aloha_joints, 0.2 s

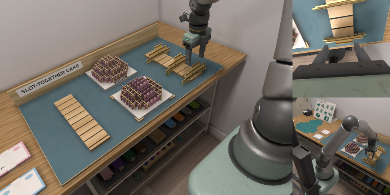R joints 60 28 40 115 -24 46 -3, 442 -204 120, 0 0 -100, -5 -100 0, 68. Torso joints 495. Base. Camera -6 394 600, 59 -43 -69, -64 -76 -8
[1.041, 0.481, 0.697, 2.005, -0.425, 0.805, -0.051, 0.62, 0.495, 0.000, 0.000, 0.000]

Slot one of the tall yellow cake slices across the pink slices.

[1.052, 0.505, 0.695, 1.999, -0.449, 0.793, -0.108, 0.62, 0.495, 0.000, 0.000, 0.000]
